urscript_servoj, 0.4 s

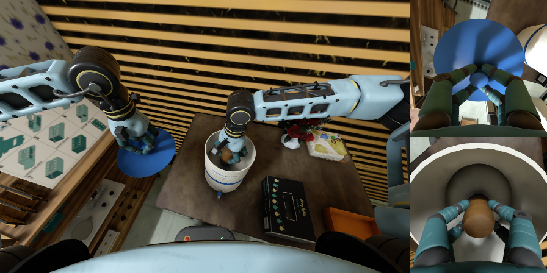R joints 107 36 -111 120 97 -75 35, 383 -95 199, 0 0 -100, 72 70 0, 28, tips 19 -22 130, 19 22 131, -19 24 131, -19 -23 131. L joints 110 58 -93 128 -74 94 -19, 358 175 301, 0 0 -100, 0 -100 0, 7, tips 19 12 130, 19 -11 130, -19 -7 130, -19 7 130. Torso joints 742. Base. Camera 128 -2 642, 61 -2 -79, -3 -100 0
servoj([1.8748, 0.6367, -1.9334, 2.0872, 1.6945, -1.3021, 0.6193]) # right
rq_move(191) # right
set_thumb([0.019, -0.022, 0.130]) # right
set_index([0.019, 0.022, 0.131]) # right
set_middle([-0.019, 0.024, 0.131]) # right
set_ring([-0.019, -0.023, 0.131]) # right
servoj([1.9155, 1.0061, -1.6291, 2.2416, -1.2833, 1.6360, -0.3310]) # left
rq_move(238) # left
set_thumb([0.019, 0.012, 0.130]) # left
set_index([0.019, -0.011, 0.130]) # left
set_middle([-0.019, -0.007, 0.130]) # left
set_ring([-0.019, 0.007, 0.130]) # left
set_torso([0.742])
set_base([0.000, 0.000, 0.0000])

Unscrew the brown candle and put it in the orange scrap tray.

servoj([1.8409, 0.6499, -1.8968, 2.0853, 1.6767, -1.3265, -0.4915]) # right
rq_move(224) # right
set_thumb([0.018, 0.000, 0.121]) # right
set_index([0.019, -0.011, 0.114]) # right
set_middle([-0.019, -0.011, 0.114]) # right
set_ring([-0.019, 0.012, 0.113]) # right
servoj([1.9159, 1.0058, -1.6287, 2.2392, -1.2823, 1.6371, -0.3329]) # left
rq_move(255) # left
set_thumb([0.017, 0.000, 0.125]) # left
set_index([0.021, 0.011, 0.118]) # left
set_middle([-0.016, 0.003, 0.125]) # left
set_ring([-0.016, -0.005, 0.124]) # left
